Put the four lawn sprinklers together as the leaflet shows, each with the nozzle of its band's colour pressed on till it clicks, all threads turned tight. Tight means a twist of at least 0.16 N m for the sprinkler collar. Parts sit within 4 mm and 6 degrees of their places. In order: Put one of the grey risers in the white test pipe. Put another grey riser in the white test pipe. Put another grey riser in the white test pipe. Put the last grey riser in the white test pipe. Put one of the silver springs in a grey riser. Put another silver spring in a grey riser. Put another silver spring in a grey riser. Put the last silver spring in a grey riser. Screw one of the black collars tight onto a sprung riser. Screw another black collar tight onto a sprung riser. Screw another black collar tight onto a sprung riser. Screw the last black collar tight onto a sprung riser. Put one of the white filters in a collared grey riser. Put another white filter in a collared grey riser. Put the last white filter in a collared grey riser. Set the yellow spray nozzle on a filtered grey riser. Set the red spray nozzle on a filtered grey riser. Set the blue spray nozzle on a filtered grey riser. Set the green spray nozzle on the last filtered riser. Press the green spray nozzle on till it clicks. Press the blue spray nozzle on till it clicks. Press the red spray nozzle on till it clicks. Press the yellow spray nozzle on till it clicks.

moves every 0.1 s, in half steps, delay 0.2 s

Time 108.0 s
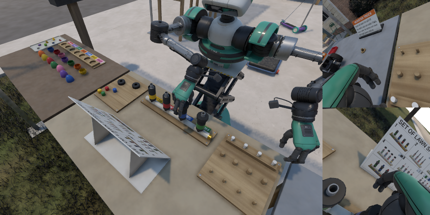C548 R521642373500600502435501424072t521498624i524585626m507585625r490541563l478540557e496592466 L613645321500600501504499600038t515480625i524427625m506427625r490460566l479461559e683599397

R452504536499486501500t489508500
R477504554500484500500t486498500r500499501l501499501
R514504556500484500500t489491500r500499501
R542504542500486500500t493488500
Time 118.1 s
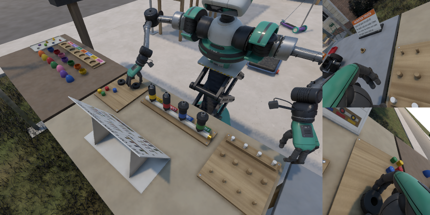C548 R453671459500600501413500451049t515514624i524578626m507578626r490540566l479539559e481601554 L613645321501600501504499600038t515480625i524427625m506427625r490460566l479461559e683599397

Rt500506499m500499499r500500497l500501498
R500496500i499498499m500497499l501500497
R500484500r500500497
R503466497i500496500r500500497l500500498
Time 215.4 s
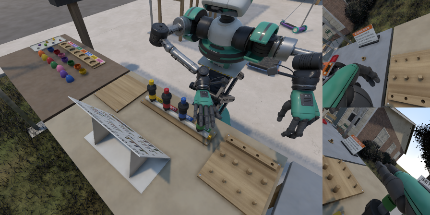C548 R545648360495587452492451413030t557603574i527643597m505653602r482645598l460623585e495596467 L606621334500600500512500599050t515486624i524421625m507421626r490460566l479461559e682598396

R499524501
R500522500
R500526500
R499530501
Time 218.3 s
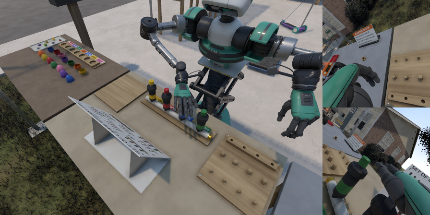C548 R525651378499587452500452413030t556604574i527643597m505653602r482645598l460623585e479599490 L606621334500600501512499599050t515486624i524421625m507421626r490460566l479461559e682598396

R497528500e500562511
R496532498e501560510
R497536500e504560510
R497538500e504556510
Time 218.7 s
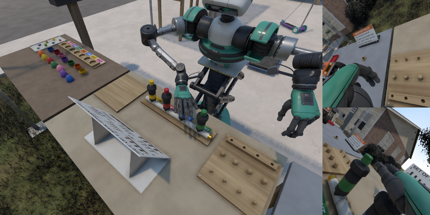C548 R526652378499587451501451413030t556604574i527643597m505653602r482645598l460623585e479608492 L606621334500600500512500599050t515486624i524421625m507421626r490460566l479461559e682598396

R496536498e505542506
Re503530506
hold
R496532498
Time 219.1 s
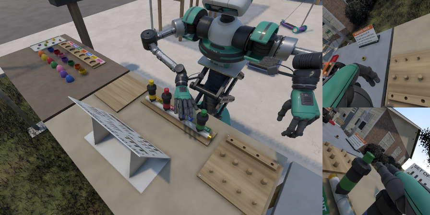C548 R526653378498588452501452412030t556604574i527643597m505653602r482645598l460623585e479613493 L606621334500600500512500599050t515486624i524421625m507421626r490460566l479461559e682598396

R496530498
R496524496
R496518490
R496510487
R496500490
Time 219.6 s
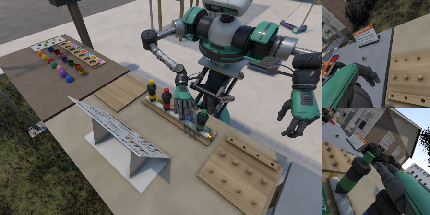C548 R525653378498588452501452412030t556604574i527643597m505653602r482645598l460623585e479613492 L606621334500600500512500599050t515486624i524421625m507421626r490460566l479461559e682598396

R496472493
R493448498
R477452522
R456478549
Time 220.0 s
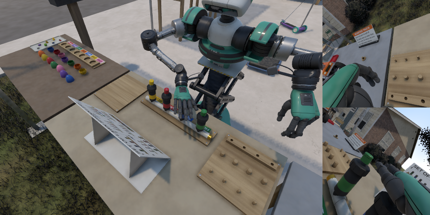C548 R525650376499588452500452412030t556604574i527643597m505653602r482645598l460623585e479610492 L606621334500600501512499599050t515486624i524421625m507421626r490460566l479461559e682598396

R438494566
R431498570
R434502564
R444510555
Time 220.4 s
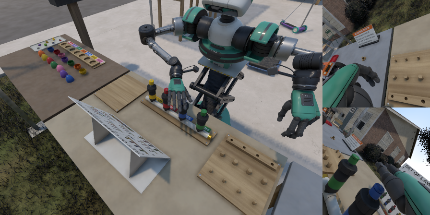C548 R515645386499587451500451413030t556604574i527643597m505653602r482645598l460623585e474607508 L606621334500600500512500599050t515486624i524421625m507421626r490460566l479461559e682598396

R465522536
R485534516
R496534504
R500528500
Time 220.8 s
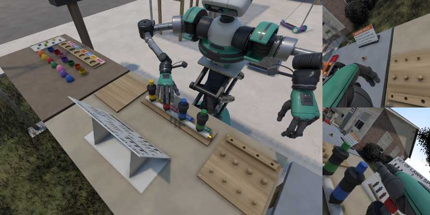C548 R505648396500587451500451413030t556604574i527643597m505653602r482645598l460623585e473608518 L606621334500600500512500599050t515486624i524421625m507421626r490460566l479461559e682598396

R500522500
R501524501
R500528500
R499530499
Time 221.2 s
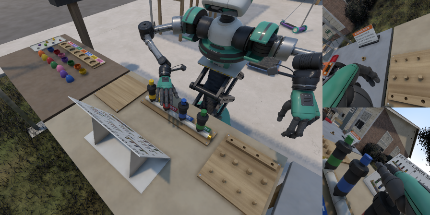C548 R505652396499587451500451413030t556604574i527643597m505653602r482645598l460623585e473610518 L606621334500600500512500599050t515486624i524421625m507421626r490460566l479461559e682598396

R499534499
R499532499e504528502
R499532499e504530502
R499532499
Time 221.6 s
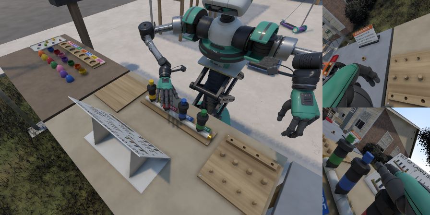C548 R505653396499587451501451413030t556604574i527643597m505653602r482645598l460623585e474611518 L606621334500600500512500599050t515486624i524421625m507421626r490460566l479461559e682598396

hold
hold
R499524493
R498518489
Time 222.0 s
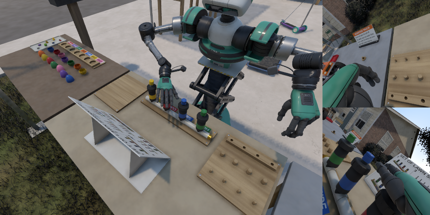C548 R505653396499587451501451413030t556604574i527643597m505653602r482645598l460623585e474612518 L606621334500600500512500599050t515486624i524421625m507421626r490460566l479461559e682598396

R499510487
R499500490
R499474490
R496448496
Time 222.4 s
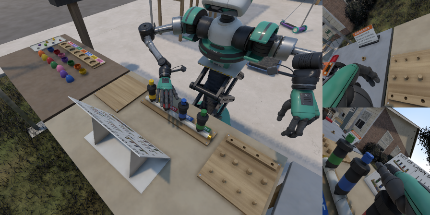C548 R505653395499587451500451413030t556604574i527643597m505653602r482645598l460623585e474612517 L606621334500600500512500599050t515486624i524421625m507421626r490460566l479461559e682598396

R478450520
R453476549
R437494567
R431500570
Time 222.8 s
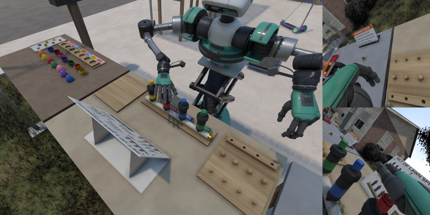C548 R501645399499587451500451413030t556604574i527643597m505653602r482645598l460623585e473606523 L606621334500600501512499599050t515486624i524421625m507421626r490460566l479461559e682598396

R435504566
R443510556
R465522536
R485532516
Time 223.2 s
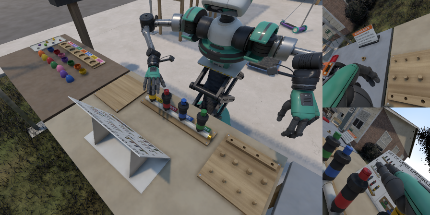C548 R487646412500587451500451413030t556604574i527643597m505653602r482645598l460623585e475602539 L606621334500600500512500599050t515486624i524421625m507421626r490460566l479461559e682598396

R498534504
R500528500
R501522499
R500524500
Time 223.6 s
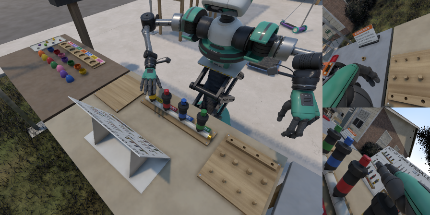C548 R485651414500587451500451413030t556604574i527643597m505653602r482645598l460623585e476604540 L606621334500600500512500599050t515486624i524421625m507421626r490460566l479461559e682598396

R500530500
R500534500
R500536500
R499532499
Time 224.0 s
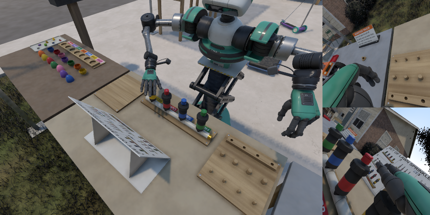C548 R485653414499587451500451413030t556604574i527643597m505653602r482645598l460623585e476605540 L606621334500600500512500599050t515486624i524421625m507421626r490460566l479461559e682598396

R499534501
hold
hold
hold
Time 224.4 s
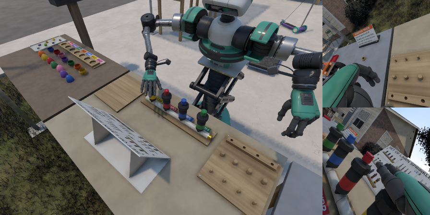C548 R485653414499587451501451413030t556604574i527643597m505653602r482645598l460623585e476605540 L606621334500600500512500599050t515486624i524421625m507421626r490460566l479461559e682598396

R499526493501502499500
R499518490
R499510487e497504491
R499500487e497494491
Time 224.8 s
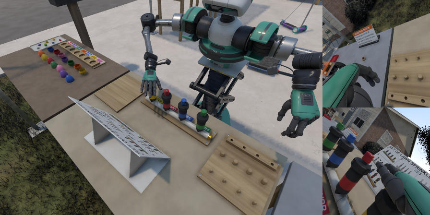C548 R485653414499588452500452412030t556604574i527643597m505653602r482645598l460623585e476605539 L606621335500600500512500599050t515486624i524421625m507421626r490460566l479461559e682598396

R500472489
R497446497
R482440528
R466458554
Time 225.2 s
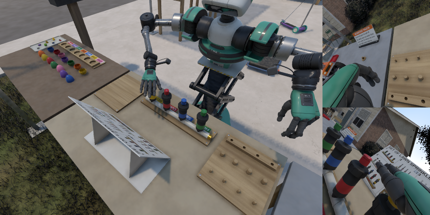C548 R485648412500588452500452412030t556604574i527643597m505653602r482645598l460623585e475601539 L606622334500600501511499599050t515486624i524421625m507421626r490460566l479461559e682598396

R467478550
R479492530
R489502518e505482514
R489502518e508460509 Le497504497
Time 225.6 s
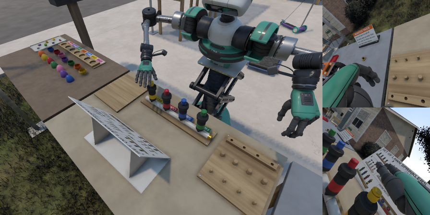C548 R479642421500587451500451413030t556604574i527643597m505653602r482645598l460623585e479598548 L606621334500600500512500599050t515486624i524421625m507421626r490460566l479461559e682598396

R485498519e508454506 Le499506499
R488498517e508464506
R492502512501502501500e506476500
Re503484500
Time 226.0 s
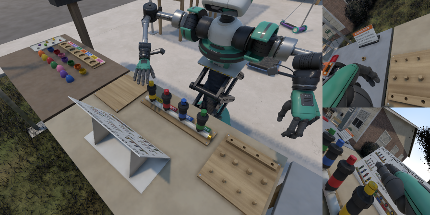C548 R477642424500587451499451413030t556604574i527643597m505653602r482645598l460623585e480590550 L606621334500600501512499599050t515486624i524421625m507421626r490460566l479461559e682598396

hold
hold
hold
hold
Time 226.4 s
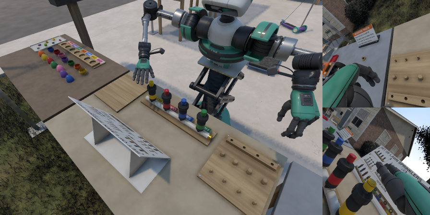C548 R477642425499588452499452412030t556604574i527643597m505653602r482645598l460623585e481588550 L606621334500600500512500599050t515486624i524421625m507421626r490460566l479461559e682599396

R497500506
R496500504
hold
hold
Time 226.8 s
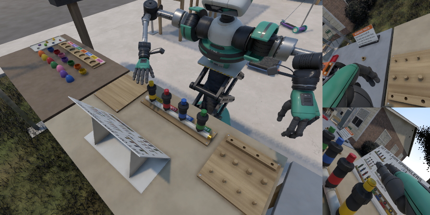C548 R476642426499588452499452412030t556604574i527643597m505653602r482645598l460623585e481588550 L606621334500600500512500599050t515486624i524421625m507421626r490460566l479461559e682599396

hold
hold
hold
hold
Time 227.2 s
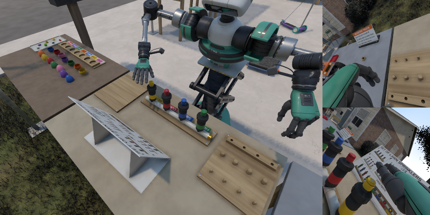C548 R476642425499588452499452412030t556604574i527643597m505653602r482645598l460623585e481588550 L606621334500600500512500599050t515486624i524421625m507421626r490460566l479461559e682599396

hold
hold
hold
hold
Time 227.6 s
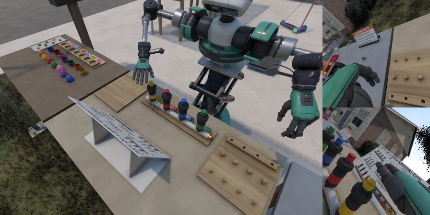C548 R476642425499588452499452412030t556604574i527643597m505653602r482645598l460623585e481588550 L606621334500600500512500599050t515486624i524421625m507421626r490460566l479461559e682599396

done
